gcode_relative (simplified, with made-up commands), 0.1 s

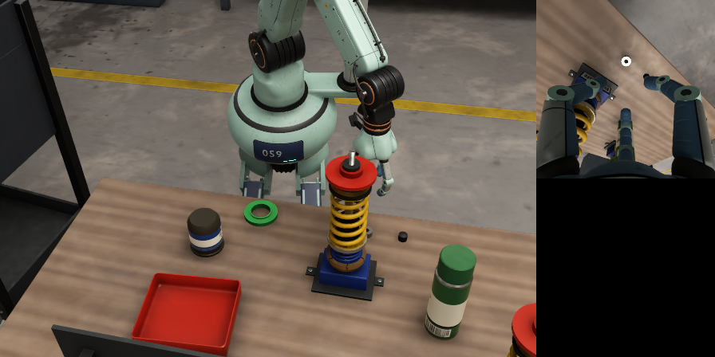R 352 242 183, 0 0 -100, 0 100 0, 60, tips 0 -38 146, 33 19 146, -33 19 146. Base. Camera 1410 129 1097, -75 -9 -65, -8 100 -4

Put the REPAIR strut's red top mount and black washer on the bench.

G91 G1 X4.2 Y-2.3 Z24.5 A0.0 B0.0 C-1.1 S60.0
